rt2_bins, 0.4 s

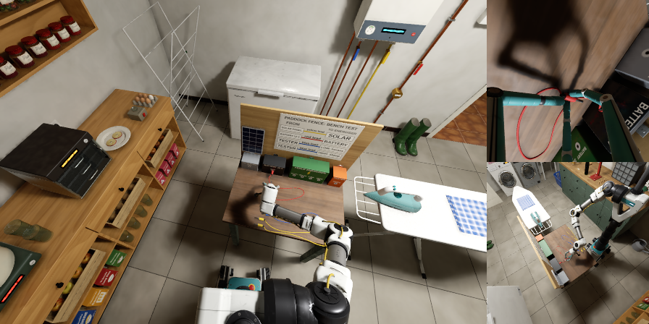R 650 -143 814, 55 -12 -83, 81 -17 56, 11, tips 0 -13 167, 11 4 200, -11 4 201. Base. Camera 48 -3 2001, 56 3 -83, 6 -100 0

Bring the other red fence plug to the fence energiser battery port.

0 128 128 136 128 128 128 237 128 128 128 128 128 128 128 128 128 128 128 128
